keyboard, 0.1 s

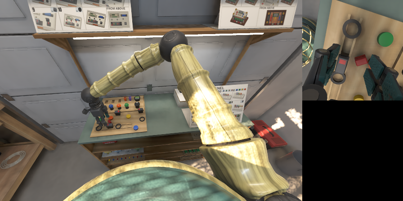R -330 591 415, 0 100 0, -11 0 99, 59. Base. Head -10 44. Camera 1518, 0 69 72, 100 0 0

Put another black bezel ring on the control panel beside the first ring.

> a17 f8 s8
